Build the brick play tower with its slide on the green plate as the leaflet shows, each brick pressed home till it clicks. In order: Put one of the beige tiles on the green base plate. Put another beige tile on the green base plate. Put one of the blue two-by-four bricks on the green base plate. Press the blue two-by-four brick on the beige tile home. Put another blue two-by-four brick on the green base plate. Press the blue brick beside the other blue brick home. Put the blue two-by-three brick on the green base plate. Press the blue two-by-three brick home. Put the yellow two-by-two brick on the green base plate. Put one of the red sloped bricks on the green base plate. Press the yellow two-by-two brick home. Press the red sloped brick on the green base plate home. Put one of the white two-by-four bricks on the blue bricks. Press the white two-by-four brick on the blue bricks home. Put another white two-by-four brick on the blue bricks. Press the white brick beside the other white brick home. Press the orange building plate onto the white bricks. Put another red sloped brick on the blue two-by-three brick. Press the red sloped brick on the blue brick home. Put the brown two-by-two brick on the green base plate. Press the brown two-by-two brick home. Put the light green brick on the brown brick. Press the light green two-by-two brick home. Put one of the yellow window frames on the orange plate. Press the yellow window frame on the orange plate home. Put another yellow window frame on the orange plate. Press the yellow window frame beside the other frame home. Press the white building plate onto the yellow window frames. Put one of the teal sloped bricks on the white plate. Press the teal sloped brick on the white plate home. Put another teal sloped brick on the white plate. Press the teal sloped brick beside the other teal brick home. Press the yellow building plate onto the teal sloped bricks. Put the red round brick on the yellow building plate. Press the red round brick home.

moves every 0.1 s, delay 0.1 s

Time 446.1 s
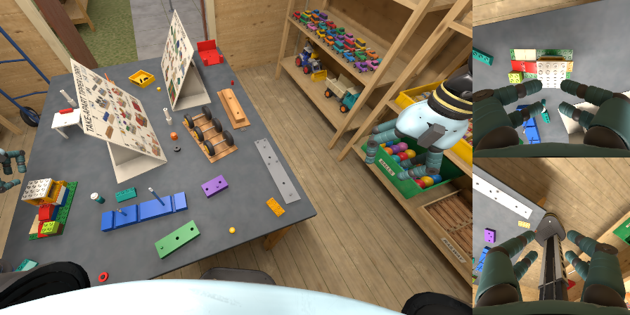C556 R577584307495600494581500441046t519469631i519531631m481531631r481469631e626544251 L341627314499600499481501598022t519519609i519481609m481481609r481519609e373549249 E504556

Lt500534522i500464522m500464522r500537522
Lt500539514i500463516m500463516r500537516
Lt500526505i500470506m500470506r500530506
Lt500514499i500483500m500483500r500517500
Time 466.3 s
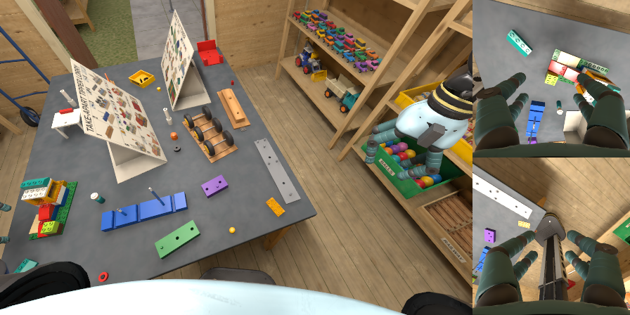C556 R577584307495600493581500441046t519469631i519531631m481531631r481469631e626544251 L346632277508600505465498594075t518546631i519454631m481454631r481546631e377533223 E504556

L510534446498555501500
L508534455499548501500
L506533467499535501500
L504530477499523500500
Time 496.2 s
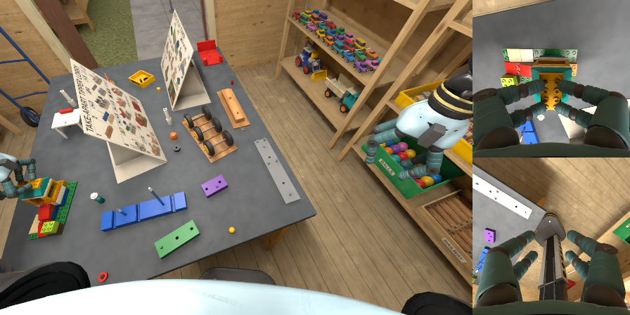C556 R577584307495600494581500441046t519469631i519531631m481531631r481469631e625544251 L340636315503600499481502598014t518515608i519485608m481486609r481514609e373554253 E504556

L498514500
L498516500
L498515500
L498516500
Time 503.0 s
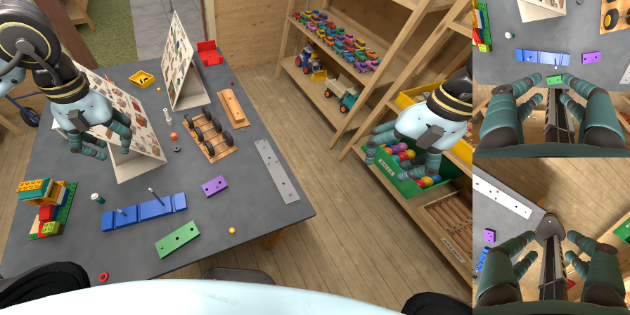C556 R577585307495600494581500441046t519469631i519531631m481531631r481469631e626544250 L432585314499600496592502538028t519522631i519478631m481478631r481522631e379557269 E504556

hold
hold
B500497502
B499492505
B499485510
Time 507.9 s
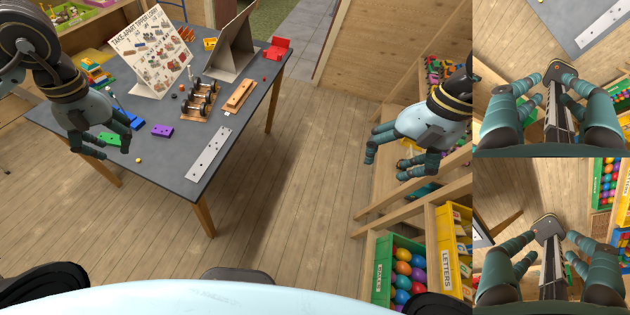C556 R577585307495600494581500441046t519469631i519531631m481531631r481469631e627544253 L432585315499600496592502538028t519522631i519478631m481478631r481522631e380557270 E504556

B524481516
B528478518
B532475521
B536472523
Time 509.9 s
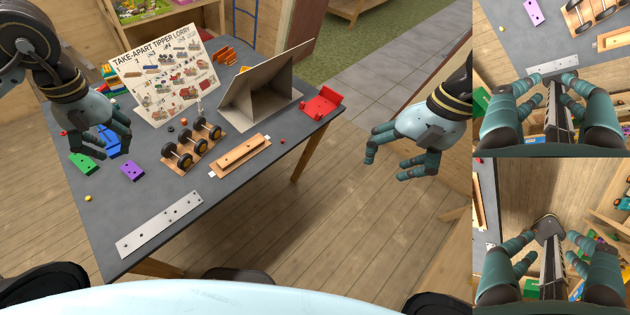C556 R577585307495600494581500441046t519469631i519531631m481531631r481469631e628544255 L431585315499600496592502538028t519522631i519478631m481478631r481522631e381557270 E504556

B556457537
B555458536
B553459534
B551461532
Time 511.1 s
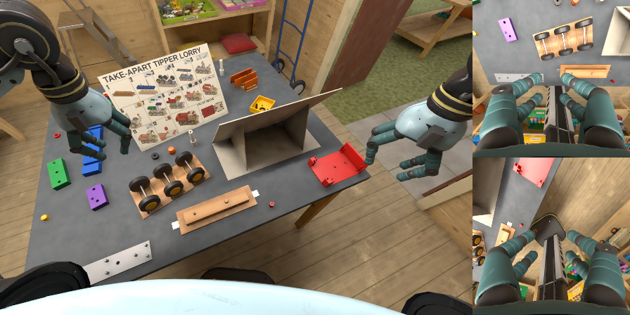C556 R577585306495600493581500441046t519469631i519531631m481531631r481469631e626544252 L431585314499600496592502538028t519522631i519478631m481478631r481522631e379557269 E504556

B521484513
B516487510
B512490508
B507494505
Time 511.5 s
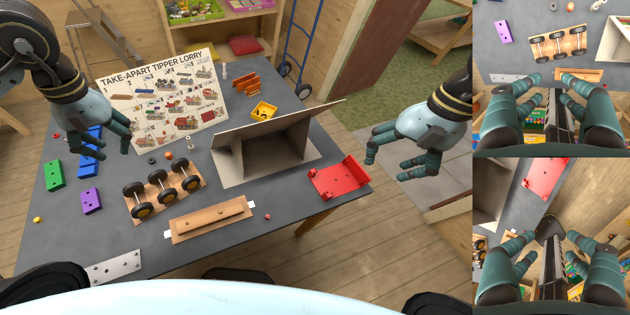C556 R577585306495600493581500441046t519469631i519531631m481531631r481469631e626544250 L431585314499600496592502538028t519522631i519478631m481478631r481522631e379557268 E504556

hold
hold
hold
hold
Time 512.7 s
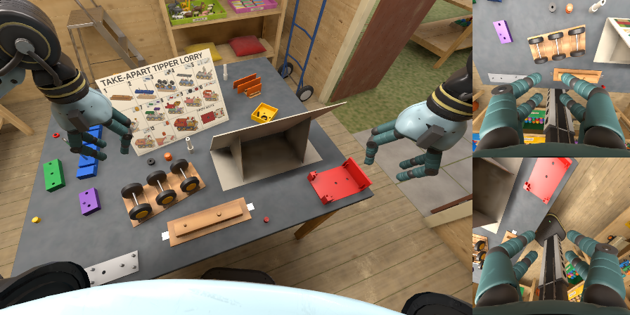C556 R577585307495600494581500441046t519469631i519531631m481531631r481469631e626544251 L434585314499600496593502538028t519522631i519478631m481478631r481522631e380557271 E504556

L552521487499511499500e517502529
L559531485499514499500e525509535
L563536484499516499500e531512539
L565540483499517499500e538515541
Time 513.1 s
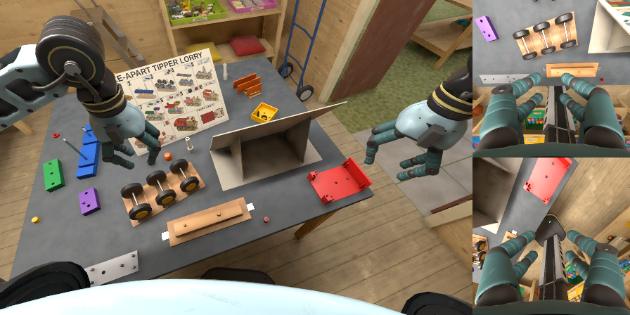C556 R577585307495600494581500441046t519469631i519531631m481531631r481469631e625544250 L451592310499600495597503526028t519522631i519478631m481478631r481522631e387559283 E504556

L566542483499517498500e543518539
L566543483499517498500
L565544483499517498500
L565544483499518498500
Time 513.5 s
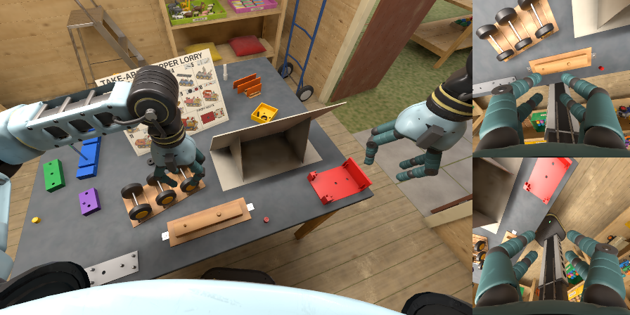C556 R577585306495600494581500441046t519469631i519531631m481531631r481469631e625544250 L473607306498600494600502506028t519522631i519478631m481478631r481522631e403566296 E504556

L565545483499518498500
L564545483500517498500
L564547483500517498500
L562548484500517498500
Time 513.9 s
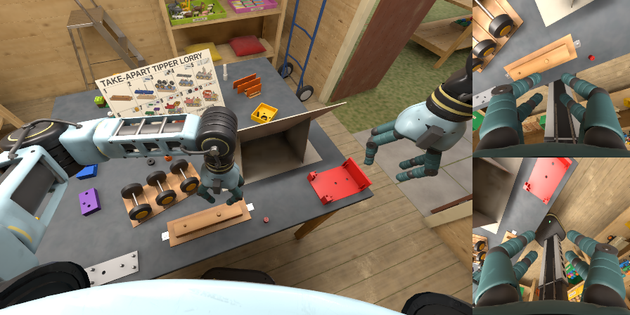C556 R577585306495600494581500441046t519469631i519531631m481531631r481469631e625544250 L495622301497600493599502486028t519522631i519478631m481478631r481522631e423574302 E504556

L560549484499517498500
L553548486499516498500
L544546488500514498500
L532542491500510498500
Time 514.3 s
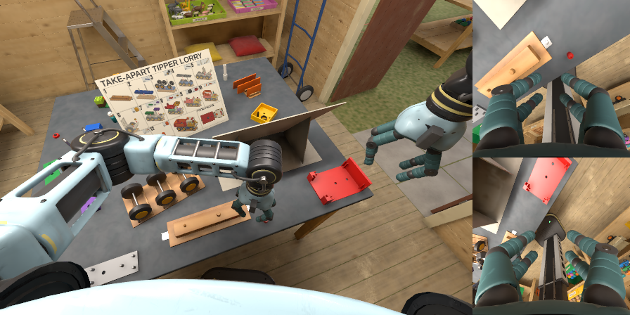C556 R577585306495600494581500441046t519469631i519531631m481531631r481469631e625544250 L514638296496600492594501467028t519522631i519478631m481478631r481522631e442581302 E504556

L521536494500507499500
L511524497
hold
hold
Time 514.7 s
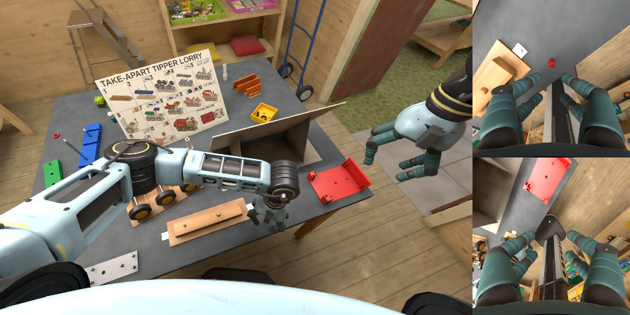C556 R577585306495600494581500441046t519469631i519531631m481531631r481469631e625544250 L522650295495600492591501460028t519522631i519478631m481478631r481522631e448584300 E504556

hold
hold
L499506499501500499500
L498513500
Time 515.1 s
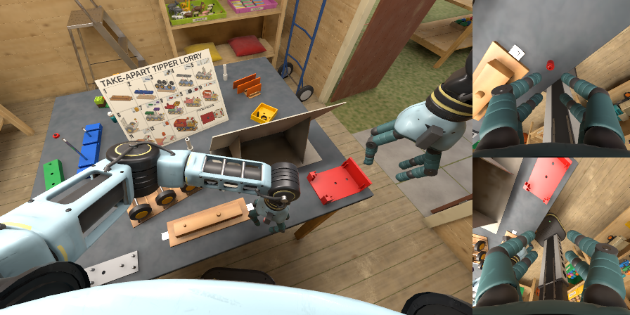C556 R577585306495600494581500441046t519469631i519531631m481531631r481469631e625544250 L522650295496600492591500459028t519522631i519478631m481478631r481522631e448585300 E504556

L497519500
L498522500
L498521499500500499500
L499518499
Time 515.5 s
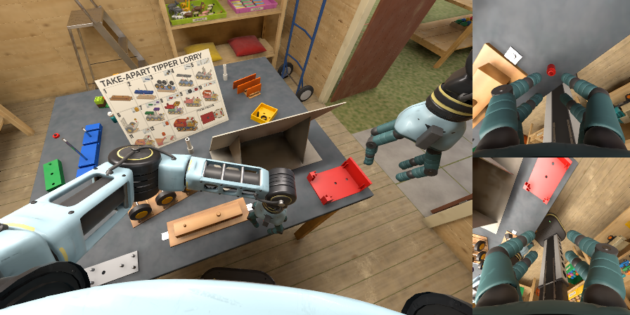C556 R577585306495600494581500441046t519469631i519531631m481531631r481469631e625544250 L522658295497600492591500459028t519522631i519478631m481478631r481522631e448587298 E504556

L499512499
L499508499t500495500i500505500m500505500r500495500
hold
Lt500495500r500495500
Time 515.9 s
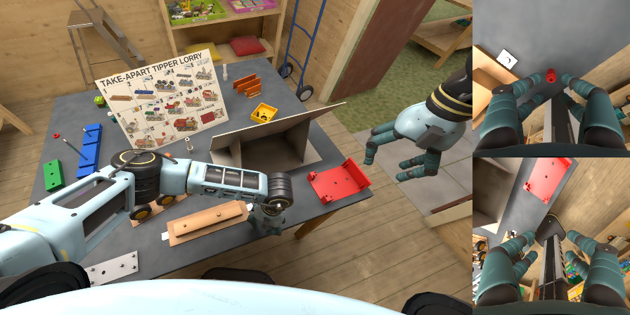C556 R577585306495600494581500441046t519469631i519531631m481531631r481469631e625544250 L521661295497600492591499460021t519519631i519481631m481481631r481519631e448588298 E504556

Lt500495500i500505500m500505500r500495500
Lt500495500i500505500m500504500r500495500
Lt500495500m500504500r500495500
Lt500499500i500499500m500504500r500495500
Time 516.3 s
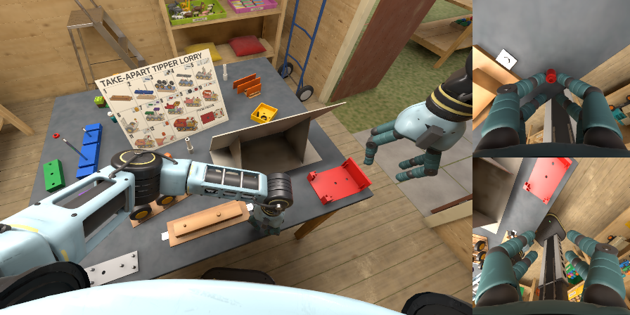C556 R577585306495600494581500441046t519469631i519531631m481531631r481469631e625544250 L521661295497600492591499459013t519514631i519485631m481486631r481514631e448588298 E504556

L499500500t500497499i500505499m500503499r500496499
Lt500492496i500514494m500511495r500489495
Lt500487494i500522490m500518491r500483491
Lt500485493i500523489m500518491r500482490
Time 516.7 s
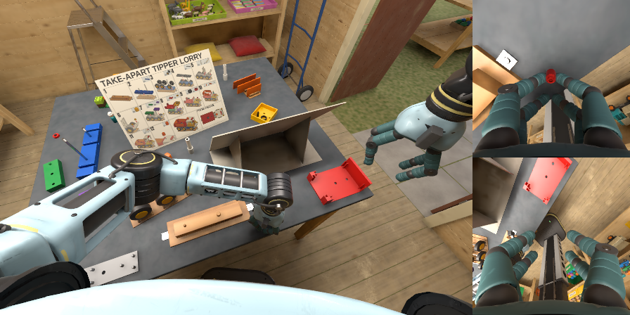C556 R577585306495600494581500441046t519469631i519531631m481531631r481469631e625544250 L521661295497600492591499460010t519512630i519486631m481494628r481506628e448588298 E504556

Li500523489r500486492
hold
hold
L499495499
L499490499
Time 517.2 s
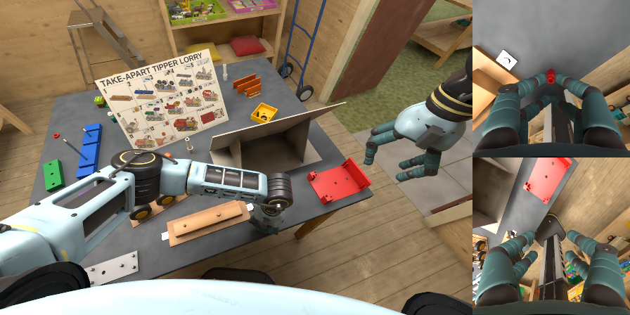C556 R577585306495600494581500441046t519469631i519531631m481531631r481469631e625544250 L521661295497600492591499459010t519512630i519486631m481494628r481505628e448588298 E504556

L498479499500499500500
L495468500500497500500
L489455502500493500500
L481447504500489500500
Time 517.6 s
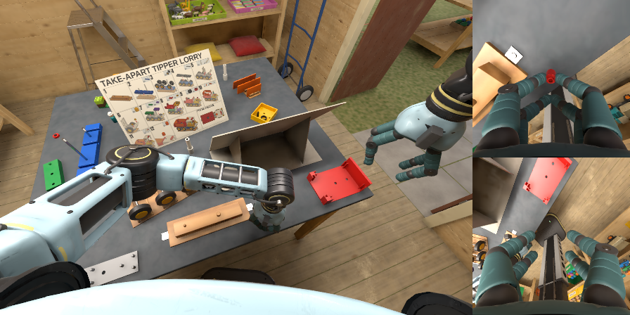C556 R577585306495600494581500441046t519469631i519531631m481531631r481469631e625544250 L520652295498600493593499462010t519512630i519486631m481494628r481505628e446585300 E504556

L471441506500486500500
L462440508500484501500
L454442510499483501500e455483505
L448445511499483501500e450482501
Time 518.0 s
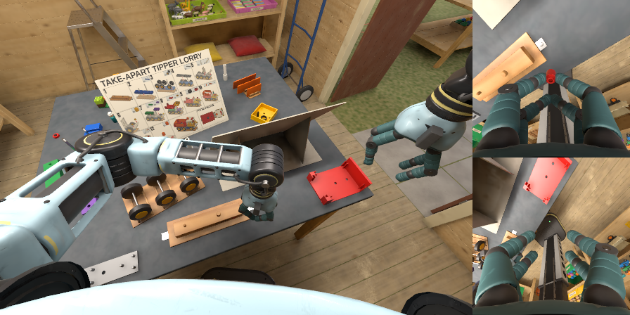C556 R577585306495600494581500441046t519469631i519531631m481531631r481469631e625544250 L509632298500600493598499479010t519512630i519486631m481494628r481505628e433578303 E504556

L443449512499483501500
L440453512500483501500
L437457513500483501500
L435460513499483501500
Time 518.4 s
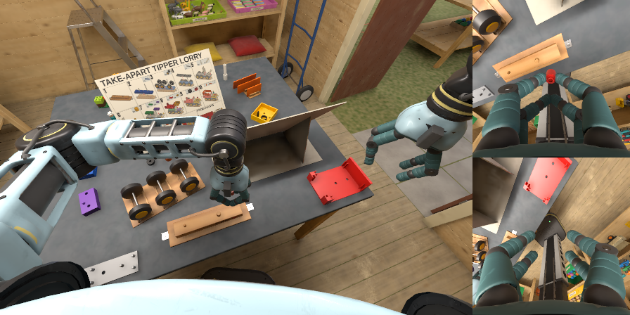C556 R577585306495600494581500441046t519469631i519531631m481531631r481469631e625544250 L490615302501600493600498499010t519512630i519486631m481494628r481505628e414571300 E504556

L434461514499483501500
L433463514499483501500
L432464514499482501500
L432464514499482501500
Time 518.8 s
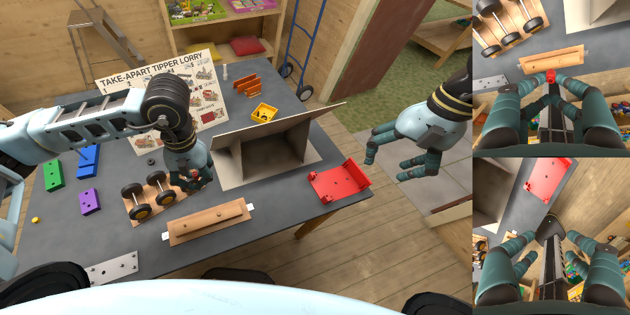C556 R577585306495600494581500441046t519469631i519531631m481531631r481469631e625544250 L468603307503600492598498519010t519512630i519486631m481494628r481505628e395563290 E504556

L432464514500482501500
L434464514500483501500
L438467513500484501500
L445470512499486501500
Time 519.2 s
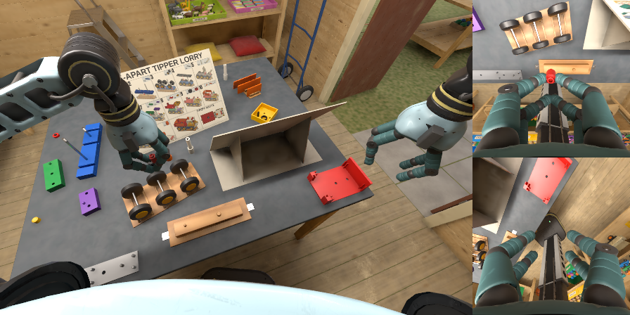C556 R577585306495600494581500441046t519469631i519531631m481531631r481469631e626544250 L447591311504600493592498538010t519512630i519486631m481494628r481505628e382556275 E504556

L454476510499490501500
L463480508500494501500
L476488504500497501500
hold
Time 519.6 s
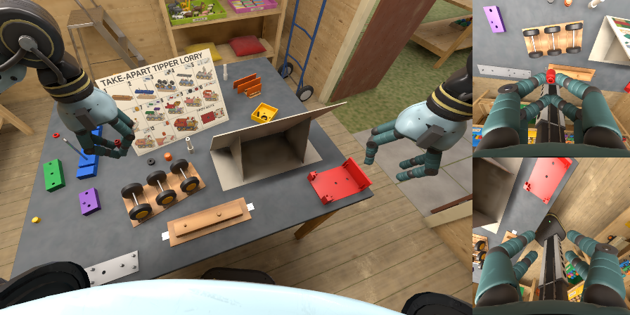C556 R577585307495600494581500441046t519469631i519531631m481531631r481469631e626544250 L433584314505600493589499546010t519512630i519486631m481494628r481505628e378552268 E504556

hold
L500499499
hold
hold
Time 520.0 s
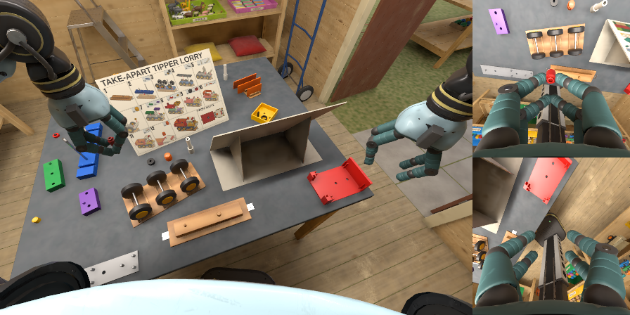C556 R577585307495600494581500441046t519469631i519531631m481531631r481469631e625544250 L432583314504600493588500547010t519512630i519486631m481494628r481505628e378552268 E504556

B499501499
B496504498
B492508496
B487512494
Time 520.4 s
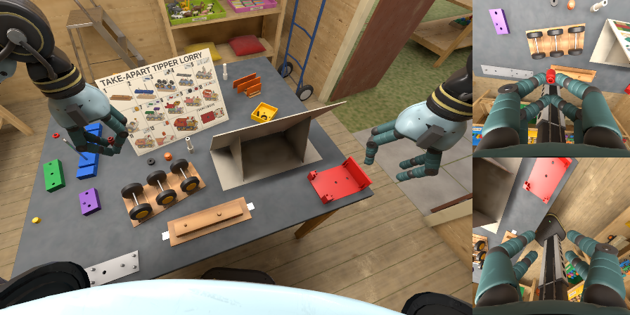C556 R577585306495600493581500441046t519469631i519531631m481531631r481469631e625544249 L432583314504600493588500547010t519512630i519486631m481494628r481505628e377552267 E504556

B482515491
B478519489
B475523487
Lt500487495i500524488 B471527485
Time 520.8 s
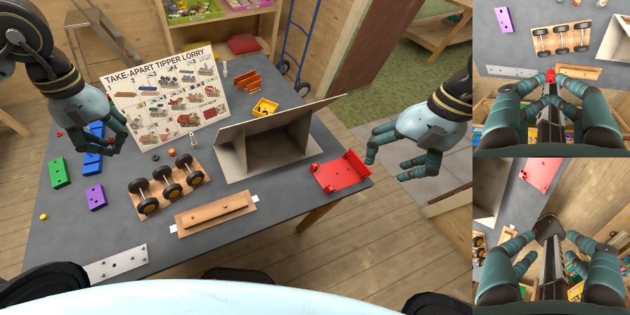C556 R577585306495600494581500441046t519469631i519531631m481531631r481469631e625544250 L432583314504600493588500547010t519512630i519486631m481494628r481505628e377552267 E504556

B467531483
B464534481
B461537480
B458540478
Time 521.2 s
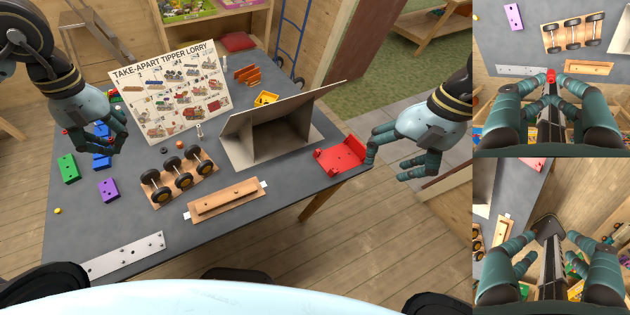C556 R577585306495600494581500441046t519469631i519531631m481531631r481469631e625544250 L432583314504600493588500547010t519513631i519487631m481494628r481505628e377552267 E504556

B455542477
B452544476
B450546475
B449548473
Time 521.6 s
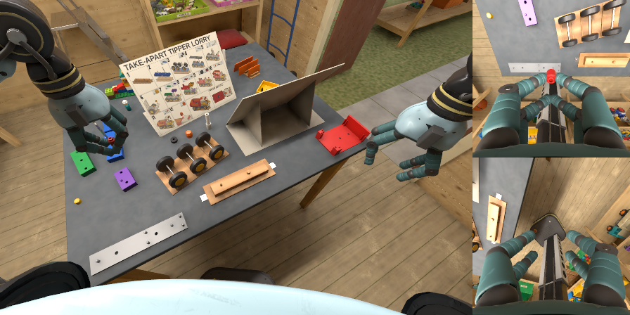C556 R577585306495600494581500441046t519469631i519531631m481531631r481469631e625544250 L432583314504600493588500547010t519513631i519487631m481494628r481505628e377552267 E504556

B448549472
B447550472
B446551472
B446552472
